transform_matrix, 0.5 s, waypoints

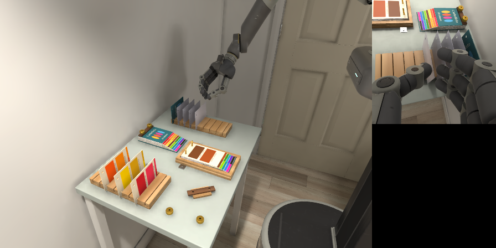R 651 -88 139, 32 67 -68, 94 -31 14, 7, tips 0 -16 175, 30 14 178, 0 14 178, -30 14 178. Base. Camera 369 869 599, 32 -79 -53, -93 -37 -1
matrix: 0.117 0.941 0.318 0.651 0.679 -0.309 0.666 -0.088 0.725 0.138 -0.675 0.139; gripper: 0.007; thumb: 0.000 -0.016 0.175; index: 0.030 0.014 0.178; middle: 0.000 0.014 0.178; ring: -0.030 0.014 0.178
base: 0.000 0.000 0.000

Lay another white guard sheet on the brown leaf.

matrix: 0.068 0.949 0.307 0.658 0.703 -0.264 0.660 -0.092 0.708 0.171 -0.685 0.116; ring: -0.030 0.013 0.178
